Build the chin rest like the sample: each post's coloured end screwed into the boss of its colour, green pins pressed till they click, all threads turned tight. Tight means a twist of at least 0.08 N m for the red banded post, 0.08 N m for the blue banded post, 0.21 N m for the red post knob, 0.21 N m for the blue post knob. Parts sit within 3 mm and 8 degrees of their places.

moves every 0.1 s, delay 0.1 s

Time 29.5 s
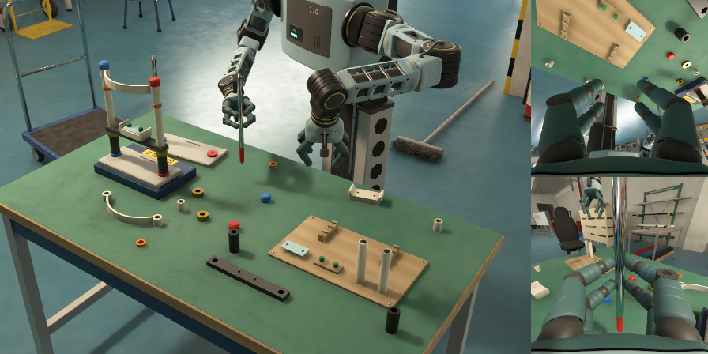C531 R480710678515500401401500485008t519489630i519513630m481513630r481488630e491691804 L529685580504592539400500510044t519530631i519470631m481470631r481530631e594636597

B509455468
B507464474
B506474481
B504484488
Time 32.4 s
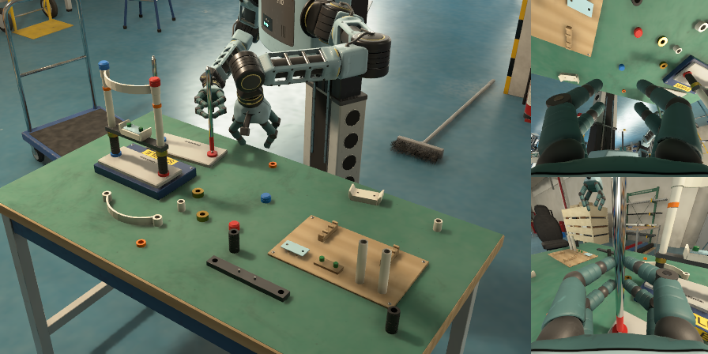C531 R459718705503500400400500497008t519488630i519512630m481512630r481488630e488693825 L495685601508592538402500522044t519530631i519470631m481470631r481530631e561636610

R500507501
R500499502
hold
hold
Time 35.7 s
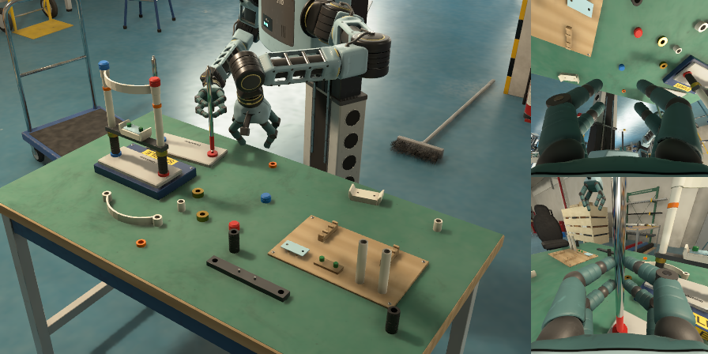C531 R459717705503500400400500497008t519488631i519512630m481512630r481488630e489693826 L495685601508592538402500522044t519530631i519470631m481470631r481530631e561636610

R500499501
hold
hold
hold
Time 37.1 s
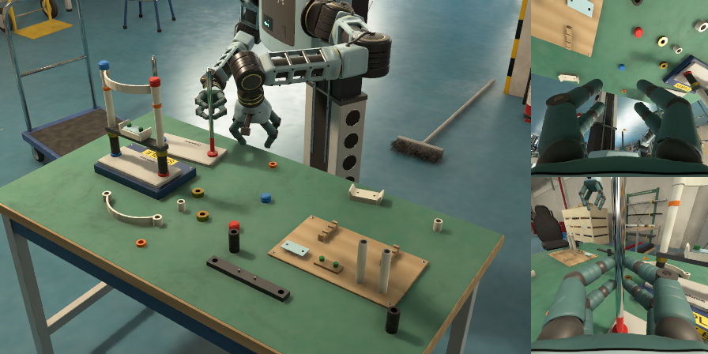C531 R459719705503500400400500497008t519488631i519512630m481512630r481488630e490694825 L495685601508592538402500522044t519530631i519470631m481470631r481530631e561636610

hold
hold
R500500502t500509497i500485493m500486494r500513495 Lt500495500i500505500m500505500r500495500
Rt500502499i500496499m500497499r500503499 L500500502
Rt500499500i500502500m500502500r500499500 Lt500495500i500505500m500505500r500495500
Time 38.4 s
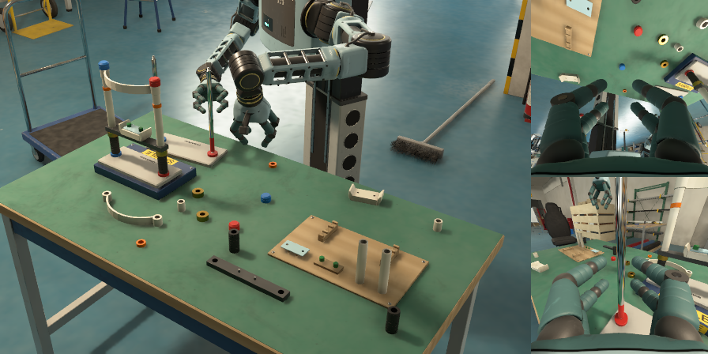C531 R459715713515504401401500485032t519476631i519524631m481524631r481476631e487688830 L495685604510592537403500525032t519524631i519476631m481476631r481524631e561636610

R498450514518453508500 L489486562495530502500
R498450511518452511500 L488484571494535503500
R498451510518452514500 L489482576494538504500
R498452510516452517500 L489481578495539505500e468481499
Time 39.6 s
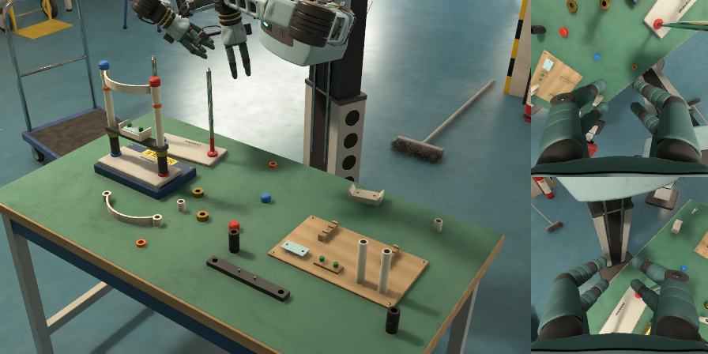C531 R456675728573566513519498402032t519476631i519524631m481524631r481476631e428664794 L483669673515599500492501600032t519524631i519476631m481476631r481524631e528619615

R476489529491452519500e492416500 L472493573503544509500e439488542
R472493528489453517500e500430507 L462502560504543508500e446498539
R470495524486453515500e505446511 L454511544504539507500
R470497516484452513500e508455512 L458520527504530506500
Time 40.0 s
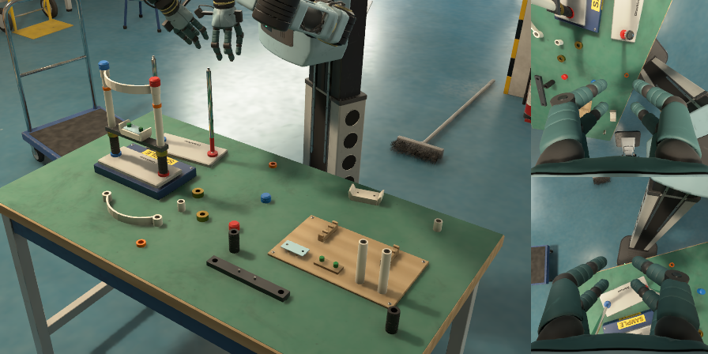C531 R447672737543582538568499426032t519476631i519524631m481524631r481476631e424638792 L473668696505600497540501592032t519524631i519476631m481476631r481524631e508614628

R470498508483452511500e510460514 L468523515503521505500
R470498498481452509500e512463514 L482517507
R470498490480452506500e510475514
R469498481479452504500e506489511
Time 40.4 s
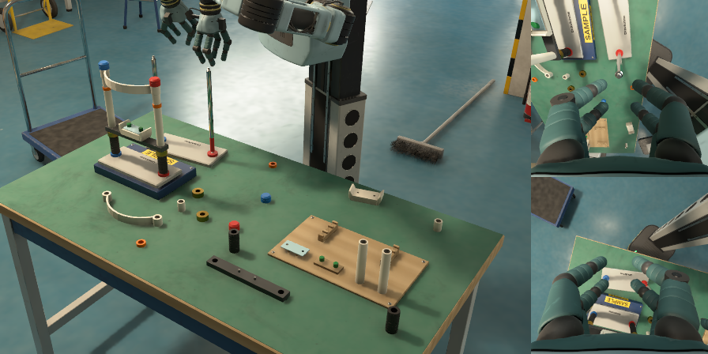C531 R436672740512593534596498472032t519476631i519524631m481524631r481476631e427624796 L463674701501600499560500580032t519524631i519476631m481476631r481524631e499618634

R468499474479452501500e502501508
R467499470479452498500e499508505
R468500469480454496500e498511503
R473505473484461495500
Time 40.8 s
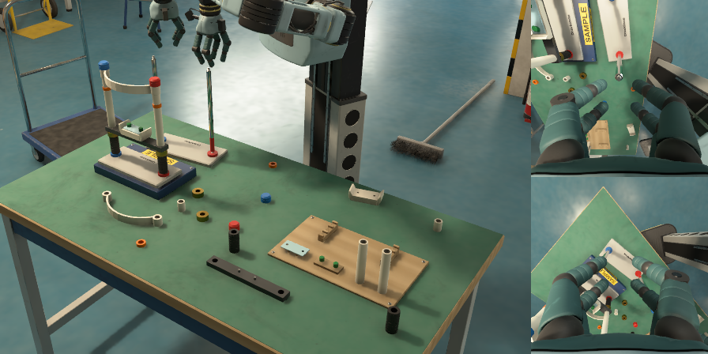C531 R424672732498599514596498526032t519476631i519524631m481524631r481476631e429621800 L463674701500600499560500580032t519524631i519476631m481476631r481524631e499618634

R480510479488471496500
R489510487492482497500
hold
R500502498498497500500
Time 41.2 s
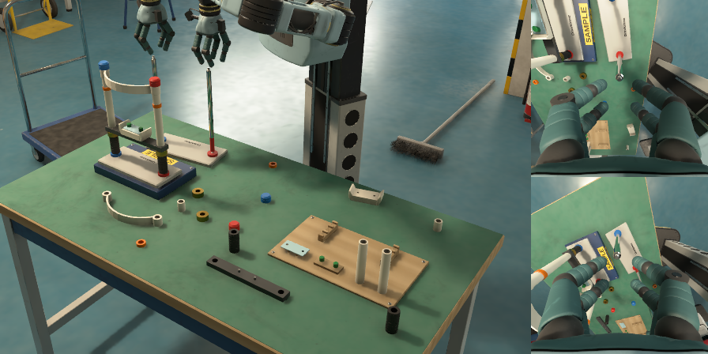C531 R417674725500600501583499556032t519476631i519524631m481524631r481476631e428625800 L462674701500600500560500580032t519524631i519476631m481476631r481524631e499618634

hold
hold
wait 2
R502499499 L502500499
R502499498
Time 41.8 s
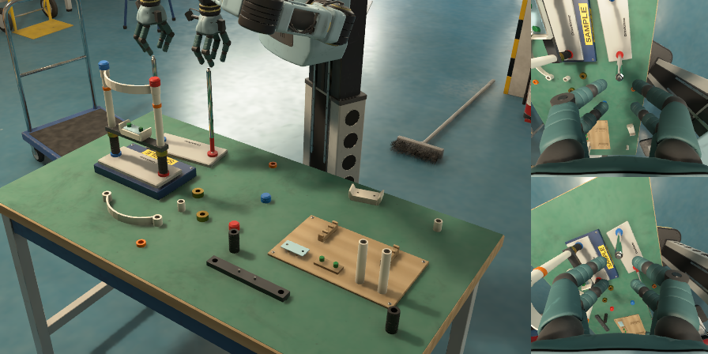C531 R417675725500600500582500557032t519476631i519524631m481524631r481476631e428626800 L462674701500600500560500580032t519524631i519476631m481476631r481524631e499618634

hold
L502499500
hold
hold
R503501501500491500500t500504500i500496500m500496500r500504500 L502501501500491500500t500497499i500504499m500504499r500495498
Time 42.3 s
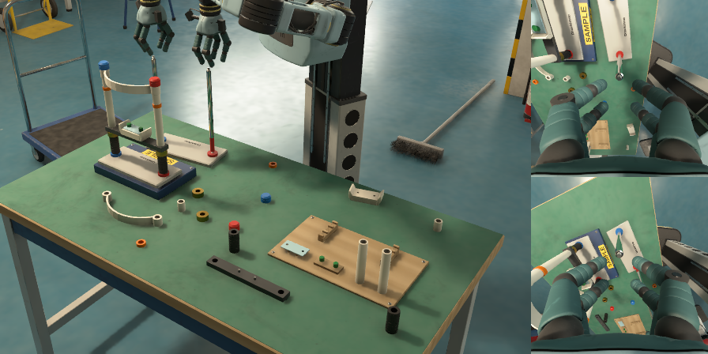C531 R417675724500600500582500557032t519476631i519524631m481524631r481476631e427626800 L463674701500600500560500580032t519524631i519476631m481476631r481524631e499618634

R504502502500481500500 L502502503500481500500t500490497i500516495m500516495r500483495
R505504503500469500500i500496500 L503503504501469500500t500497499i500505499m500505499r500494498
R506504504500462500500t500504499i500495499m500495499r500506499 L503503506501461500500t500489497i500516494m500516494r500483494
R506506505500460500500t500501500i500499501m500499501r500501500e500505504 L503503506501456500500t500500501i500500501m500500501r500499501
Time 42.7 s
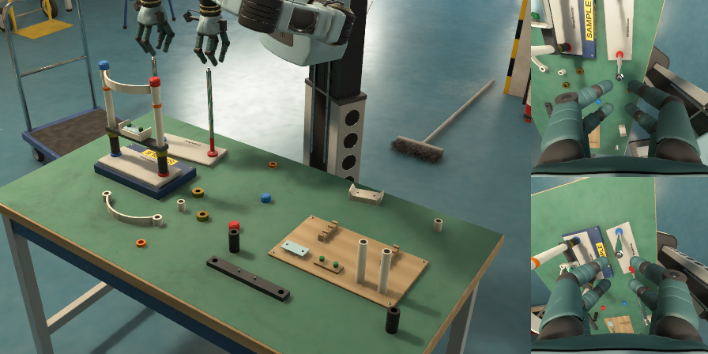C531 R418675725500600500571500570025t519480631i519521631m481521630r481480631e427627800 L463675702500600500546500589017t519518629i519485629m481485629r481514629e499618635

R506509504500463500500e500505505 L503504506500455500500t500494498i500510497m500510497r500491497
R505517503500474500500i500501501m500501501e500505504 L503506506500457500500t500505503i500491504m500491504r500510504
R504524501 L503508506500462500500
R502529500 L503516504500474500500t500505502
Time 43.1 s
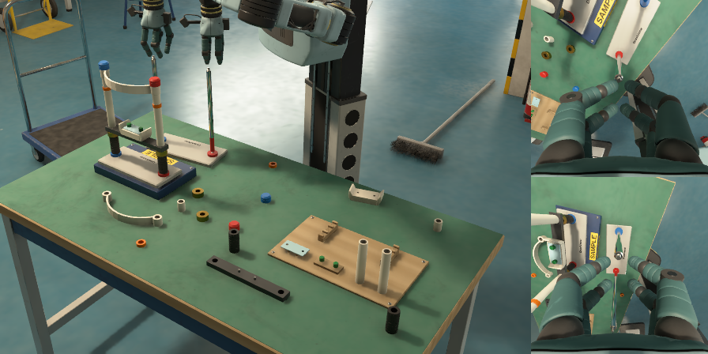C531 R420678726500600500537500593023t519481631i519520631m481520631r481481631e427628802 L464676704500600500498500600008t519514629i519490628m481490628r481509628e499615636

R502528500 L502524502
R501520500 L502529500e495508501
L502528500
L502520500
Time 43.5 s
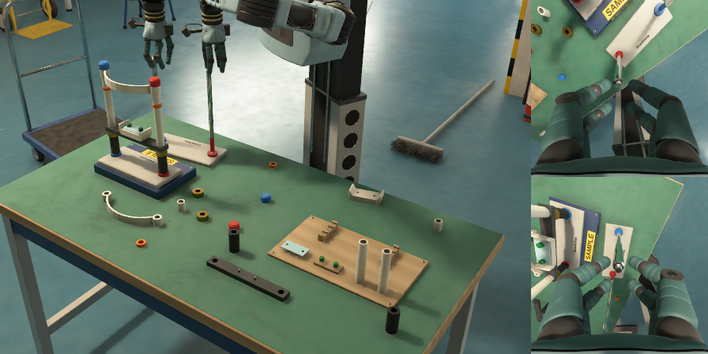C531 R420687726501600500533499594023t519481631i519520631m481520631r481481631e427632802 L464683705501600500475500597022t519519631i519481631m481481631r481519631e497617637

hold
hold
hold
hold
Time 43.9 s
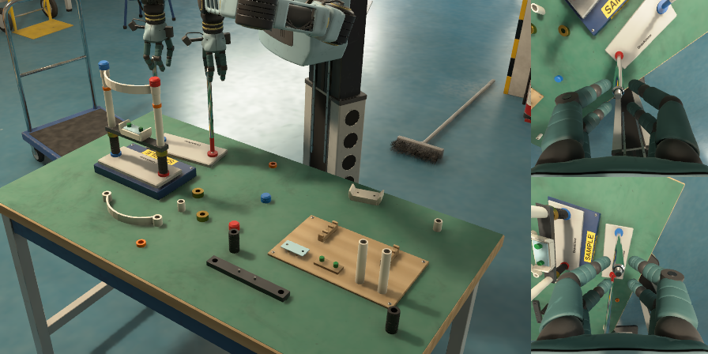C531 R420688726500600500533500594023t519481631i519520631m481520631r481481631e427632802 L464688705500600500475500597022t519519631i519481631m481481631r481519631e496618638

R502500499500502501500t500505500i500494500m500495500r500504500 L501499499500502500500t500495500i500505500m500505500r500495500
R502500499500503501500 L501499498500503501500
R501499499500504501500t500505500i500494500m500495500r500505500 L501500498500504501500i500505500m500505500
R501499498500508500500t500504500i500495500m500495500r500505500 L502500498500506501500t500498500
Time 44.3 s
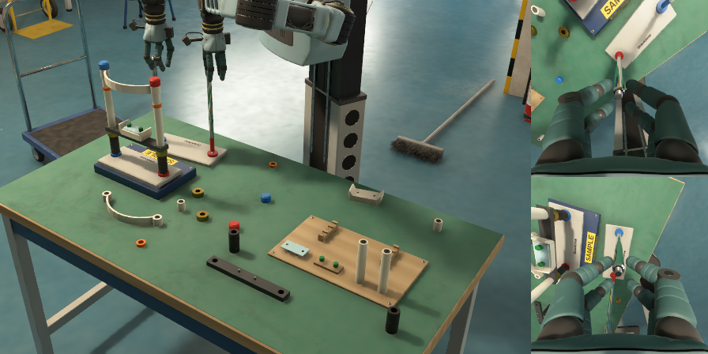C531 R420689726500600500535500594014t519485631i519515631m481516631r481484631e427632802 L464688705500600500477500597014t519515631i519485631m481485631r481515631e496618637

R499499496500522500500t500502499i500497499m500497499r500502499 L502500497500512500500t500495498i500509497m500508497r500492497
R498500494499538500500t500506497i500490496m500491496r500508497 L502499496500520500500t500489495i500518492m500517492r500483492
R496500493499554501500t500510495i500484492m500486493r500513494e498498491 L501500495500527500500t500484493i500524487m500523488r500477488
R494499493500564501500t500511496i500483492m500486494r500514494e498496491 L501499495500531500500t500486493i500522488m500516491r500484491
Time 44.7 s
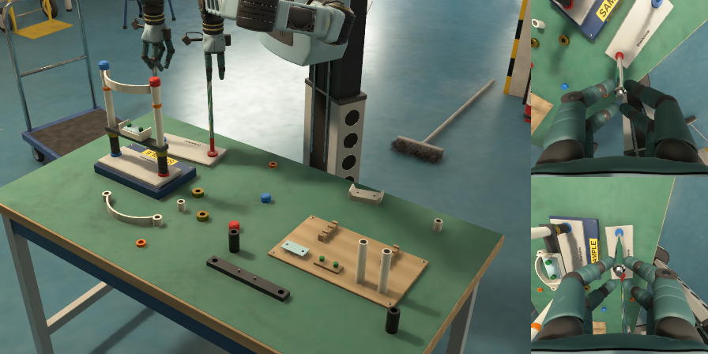C531 R419689725500600500559500581009t519487630i519513631m481509629r481490629e427632801 L464688704500600500492500600009t519513630i519488630m481494628r481506628e497619636

R492499494500569500500t500511495i500482491m500489494r500511494e499494493 L501499495500533500500t500486494i500522489m500515492r500485492
R491499496500571500500m500490495r500510495 L500499495500533501500i500521489m500514493r500486493
R490499498500571500500m500491495r500509495 L500499495500534501500
R490499500500572500500 L499499495500534501500i500521490
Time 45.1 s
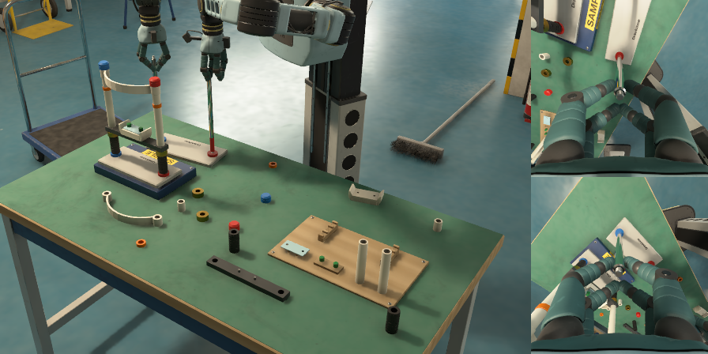C531 R416689723500600500599500516008t518487630i519512631m481505627r481494628e426631799 L464688702500600500529500596008t519512630i519488630m481495628r481506628e497621635

R491499503500572500500e500498499 L499499495500534500500t500487495m500513493r500487493
R491499505500572500500t500511495i500481491m500490495r500510495e501496502 L498499495500534500500i500520490
R493498507500572500500e502495505 L498499496500534500500r500487494
R494498509500572501500t500512495i500481490m500489494r500511494e502497506 L498499496500534500500t500488495i500519491m500512494r500488494
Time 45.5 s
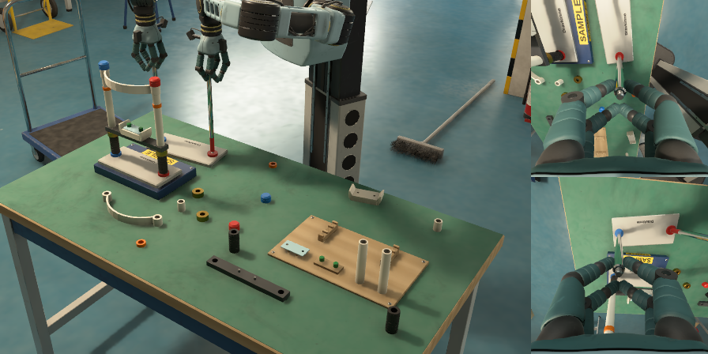C531 R412689724500600500580500439008t518487630i519512630m481505627r481494628e426630799 L463688701500600500563500577008t519512630i519488630m481495628r481506628e498623633

R496499510500572501500i500480490e502498506 L497499496500534501500i500518491m500511494r500489494
R498499511500571500500e503498509 L497499497500534501500t500489496i500517492m500510495r500489495
R501499511500571500500 L496499497500534501500r500490495
R503499512500571500500 L496499498499534500500
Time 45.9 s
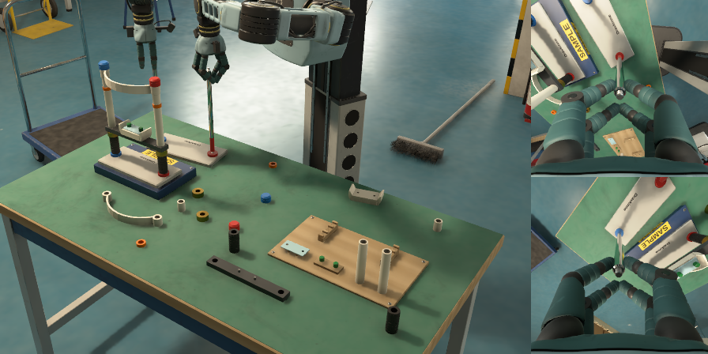C531 R410689727499600500511500401008t518487630i519512630m481505627r481494627e427629801 L461688699500600500588500547008t519513630i519488630m481494628r481506628e498625632

R506499511500572500500 L496499498499534500500t500490496i500516493m500509496r500491496
R508499510500572500500e503498509 L496500499500534500500i500515493e498502502
R510499509499572500500e503498507 L496500499500534500500m500508496r500492496
R511499507499572500500e503497506 L496499500500534500500i500514494
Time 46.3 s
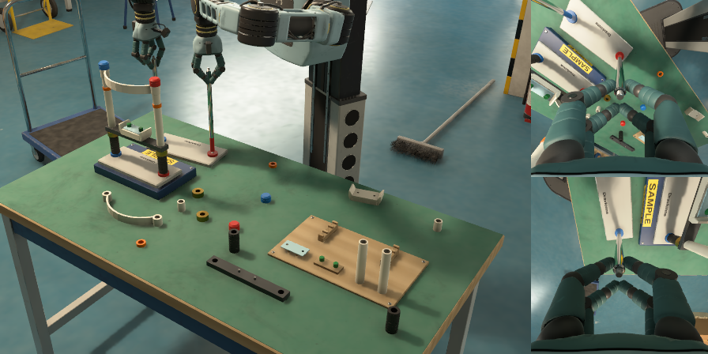C531 R412689731499600500435499424008t518487630i519512630m481505627r481494627e428629805 L460688699500600500599500510008t519513630i519488630m481494628r481506628e498626633

R513499505499572500500e503497506 L496499500500534501500t500491496
R513499502500571499500e502496504 L496500501500534501500
R514499500500571499500e501495500 L496500501500534501500
R513499497500571499500 L496499502500534500500
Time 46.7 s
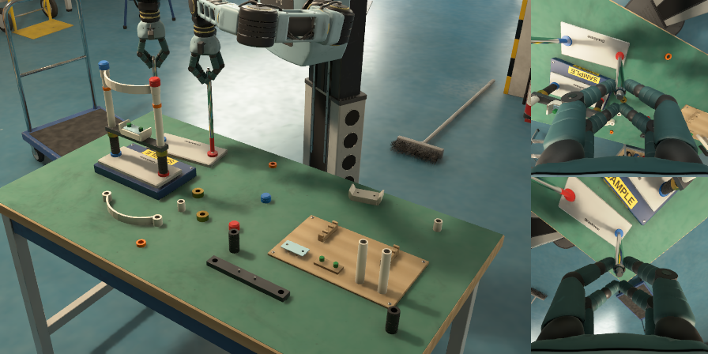C531 R415689732499600500400499495008t518488630i519512630m481505627r481494627e430628807 L458689699500600500596500472008t519513630i519488630m481494628r481506628e497627633

R513499495500572500500 L497499502500534500500t500490496i500515493m500509496r500491496
R512499493500571500500 L497499503500534500500
R510499492500568500500 L497500503500532500500
R508499491499562500500e498495491 L498500503500529500500
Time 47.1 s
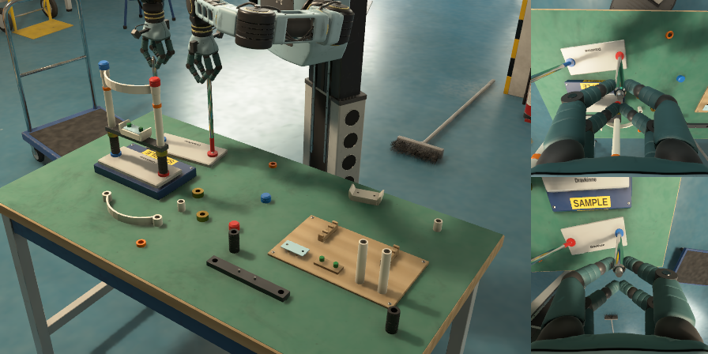C531 R418689731500600500428500569008t518488630i519512630m481505627r481494627e430627806 L456688700500600500578500437008t519513630i519488630m481494628r481506628e496628634

R506499493500543500500 L499499502500520500500
R504499496500524501500
Ri499480490
Ri499480490
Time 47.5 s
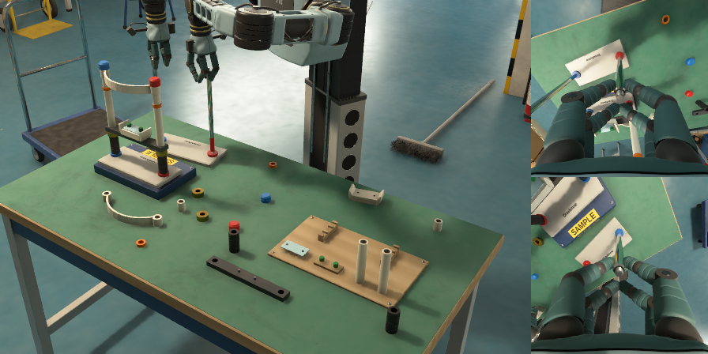C531 R420689729499600500467500594008t518488630i519512630m481505627r481494627e429626804 L455689701500600500562500422008t519513630i519488630m481494628r481506628e495629635

Rt501509496i499483492m500492496r500508496
Rt501505498i498490495m500498499r500502499
R501499499500499500500t500503499i499495498m500499500r500501500 Lt500495498i500508497m500505498r500495498
R501499500500497500500t499500500i500499500m500499500r500501500 L502500499500498500500t500499500i500499500m500500499r500499500
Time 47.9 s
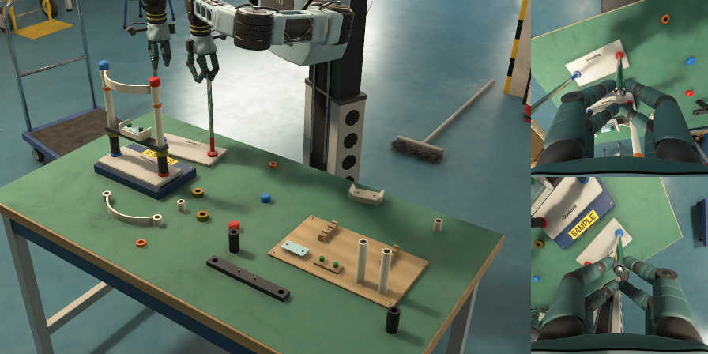C531 R420689729499600500468500595009t519487630i519512631m481506628r481493628e429625804 L455688701500600500562500422008t519513630i519488630m481494628r481506628e495629635

R501499500500496500500t499498500i500501500m500501500r500499500 L502500499500496500500t500502500i500498500m500498500r500502500
R501499501500495500500t500496500i500503500m500503500r500497500 L502500499500495500500t500504500i500496500m500496500r500504500
R500499502500486500500 L503500498500486501500
R499499504500470500500t500499500 L505499496500470501500
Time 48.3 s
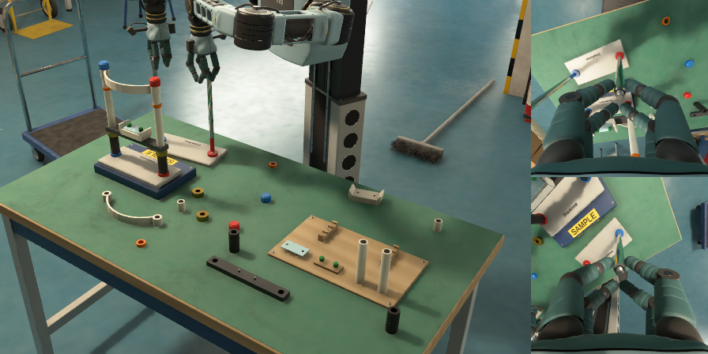C531 R420689729499600500464500593015t518484630i519515631m481508628r481491628e429626805 L456689701500600500566500425015t519516630i519485631m481491629r481509629e495629635

R497499506500453500500t500499500i500502500m500505501r500496501 L508499495500452500500i500498500m500494501r500506501
R495499507500440500500i500502500m500507502r500494502e501504504 L511499496501439500500m500493502r500507502
R493499506500433500500t500498501m500507502r500494502e501503504 L512500497501432500500t500501501i500498500r500507502
R491499505500429500500m500506502r500495502e501502502 L513500499501428500500m500496501e506490496
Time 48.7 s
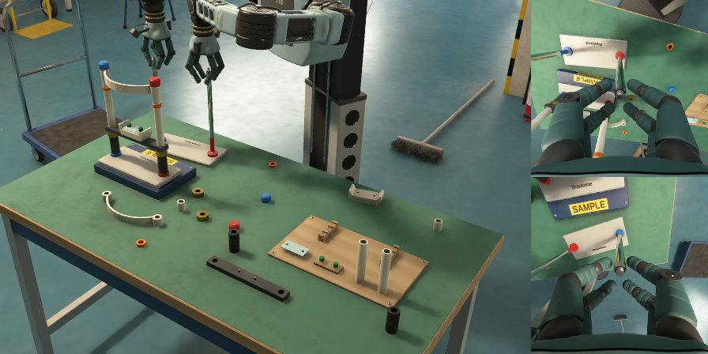C531 R418689731500600500422500562018t518483630i519517631m481513629r481486629e429627806 L458688699500600500595500468018t519517630i519483631m481485630r481514630e496628634

R490499503500428501500i500501500e500503500 L513500501500427500500m500497501r500503501e504489499
R490499500500428501500r500498501e499503498 L512499503500427500500e503488500
R490499498500428501500r500498500e497503495 L511499505500427500500e502489502
R491499496501428500500e497503493 L510499507501427500500e500489504
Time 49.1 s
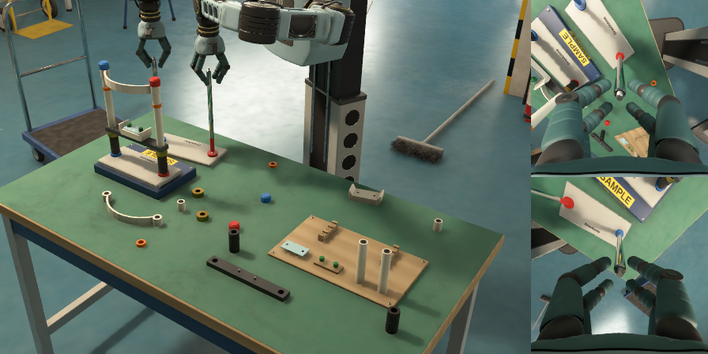C531 R415689732499600499401499486020t518481631i519518631m481517631r481483631e430628807 L461689700499600500588501548020t519518631i519481631m481482631r481518631e498625633

R492499494501428500500m500501500r500499500e496502491 L508500509501426500500e499488506
R493499492500428500500e496502490 L507500510500426500500
R495500490500428500500e496502490 L504499511500427500500
R497499489500428501500e496502489 L502499511500427500500
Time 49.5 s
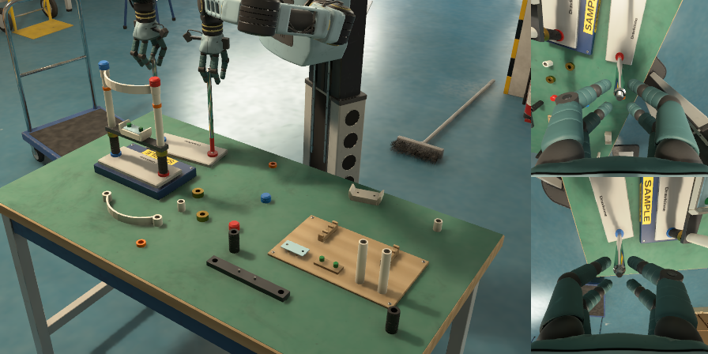C531 R411689730500600500442500418021t518481631i519518631m481518631r481482631e429629805 L464689703500600500523500597021t519518631i519481631m481482631r481518631e498621635

R500499489500428501500e496502489 L499499511501427500500
R502499488500428501500e496502489 L497499510501426500500
R504499489500427500500e496502488 L495499509501426500500
R506499489500428500500e497502491 L493500508500427500500
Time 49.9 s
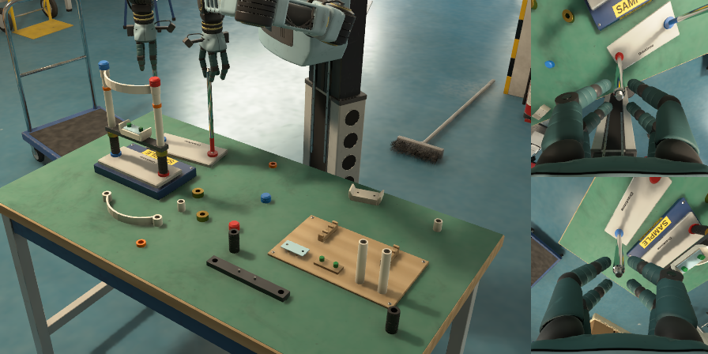C531 R411689726500600500520500402021t518481631i519518631m481518631r481481631e427629802 L463688706500600500444500583021t519518631i519481631m481482631r481518631e496617639

R508499491500428500500e497503490 L492500506500427500500
R510499492500428501500e498502493 L491499504500427500500
R511499494500428501500e498503494 L490499501500427501500
R512499496500428501500e499502497 L490499499500427501500
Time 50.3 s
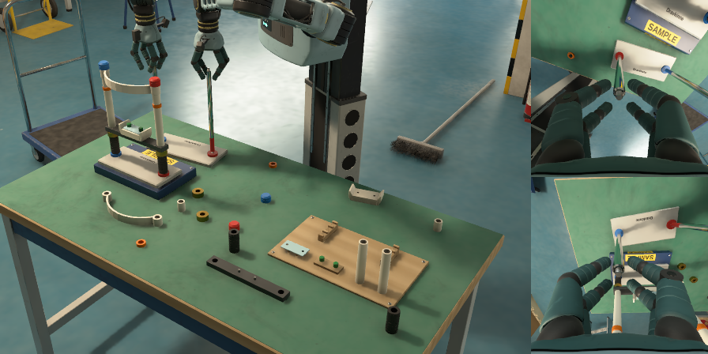C531 R413688724500600500585500448021t518481631i519518631m481518631r481481631e426630799 L460688708500600500401500514021t519518631i519481631m481482631r481518631e495612643

R513499498500428500500e499503498 L490499497500427500500
R513500501500428500500e500502501 L491499494501427500500
R512500503500428500500e500503502 L492499492501427500500
R511500505500428501500e501503505 L494499490500427500500
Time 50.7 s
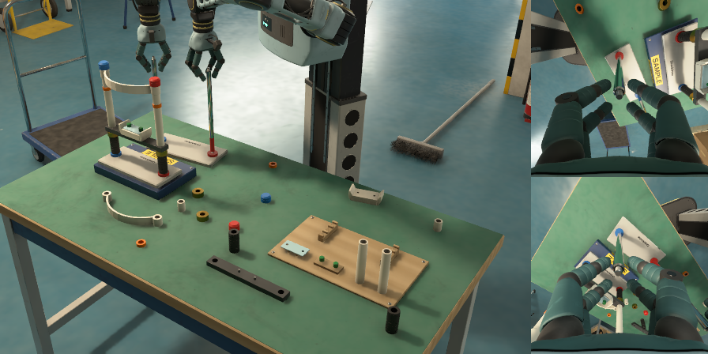C531 R417688723500600500596500527021t518481631i519518631m481518631r481481631e426631799 L456688707500600500423500436021t519518631i519481631m481482631r481518631e496608647

R510499507500430501500e501504505 L497500490500428500500
R509499508500433501500e502503507 L499500489500432500500
R507499507501446500500 L500499491500445501500
R504499504501467500500 L501499494500466501500
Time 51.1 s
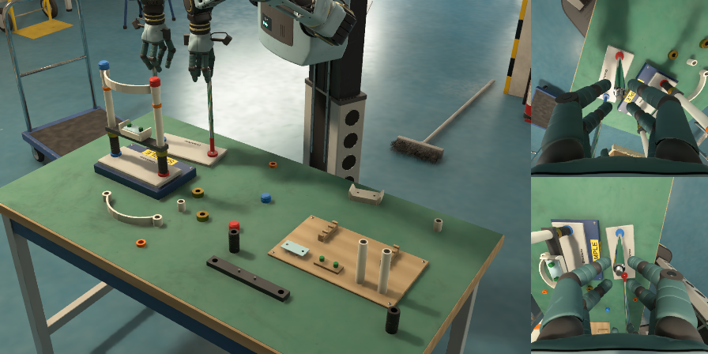C531 R419688725499600499549501587021t518481631i519518631m481518631r481481631e427631801 L455688704500600500492500400021t519518631i519481631m481482631r481518631e498603649

R502499502500485500500 L501499497
hold
R501500500500499500500
hold
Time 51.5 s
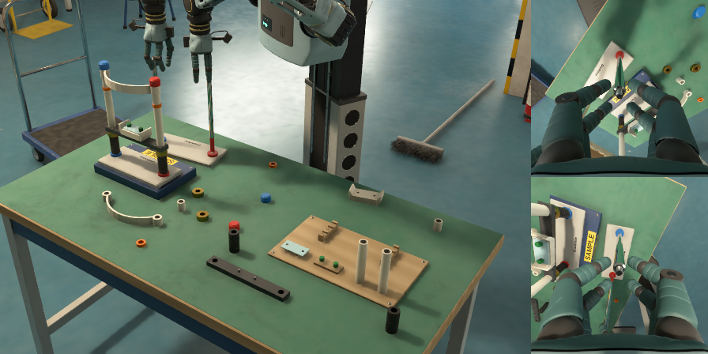C531 R420688726499600499530501595021t518481631i519518631m481518631r481481631e427632802 L454688703499600500513500401021t519518631i519481631m481482631r481518631e499601650

Rt501505500i500495500m500496500r500504500 Lt499494500i500504500m500505500r500495500
R502499499500502500500 L502500500500502500500
R502499499500503500500t500505500i500495500m500496500r500505500 L502500500500504499500t500495500i500504500m500505500r500495500
R501499499500505500500t500503500i500496500m500496500r500505500 L502499501500505499500t500499500i500504500m500504500r500496500
R501499499500508500500t500503498i500495498m500496498r500504498 L502499501500508499500t500497499i500502499m500502499r500497499
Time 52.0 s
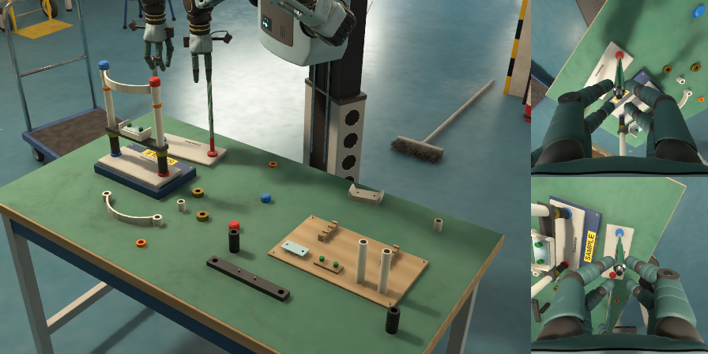C531 R420688726500600500532500595012t519486631i519514631m481515631r481485631e427632802 L455688703500600500511500401012t518513632i519485631m481486631r481514631e499601650

R500499497501522500500t500509496i500486494m500488495r500512495 L502499504500521500500t500494497i500507497m500507497r500493497
R499499494501538500500t500514494i500479490m500482491r500518491 L502500506500537500500t500490496i500511495m500511495r500489495
R496499492500554500500i500481491m500485493r500515493e498495491 L504500508501553500500t500491496m500509496r500491496
R494499492500564500500i500480491 L505499509501562500500i500511496m500506497r500494497
